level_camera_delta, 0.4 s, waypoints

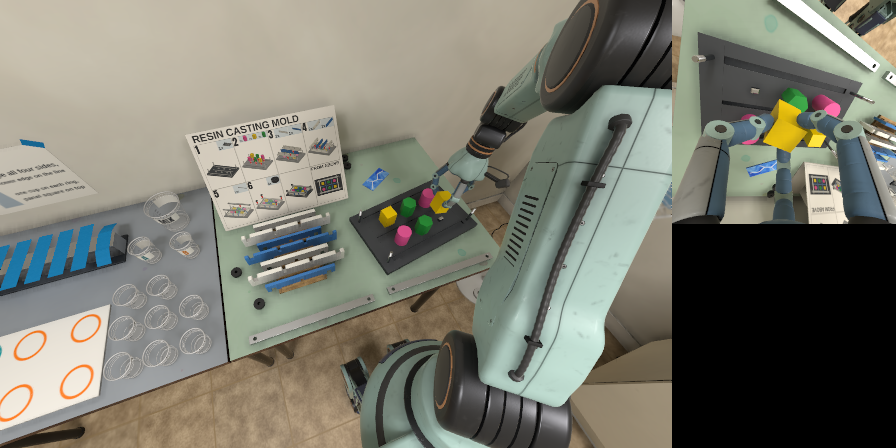R 307 565 456, -18 97 -14, -95 -21 -24, 33, tips 0 -21 145, 21 13 146, -24 13 146. Base. Camera 1515, 0 84 54, 100 0 0

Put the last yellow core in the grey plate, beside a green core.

R529554515518473486485t500512495i473492487m528490486 B500500500
